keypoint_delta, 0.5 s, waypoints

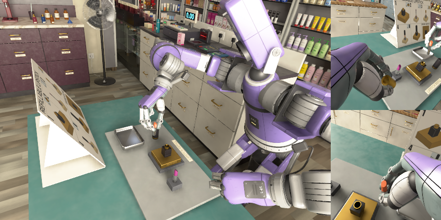R -2 431 595, 20 93 -30, -85 1 -52, 6, tips 15 36 123, 23 58 125, 6 58 124, -10 41 57. L 180 422 375, -11 71 70, 99 0 15, 12, tips 13 -33 124, 23 -61 125, 6 -57 124, -10 -43 56. Base. Camera 566, 4 52 85, 100 -8 0

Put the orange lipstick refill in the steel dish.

R480502480428512605438511613t501507498i499496499m500496498r500501499 L500500500488500498511500502t504482494i498511496m500508496r500501500
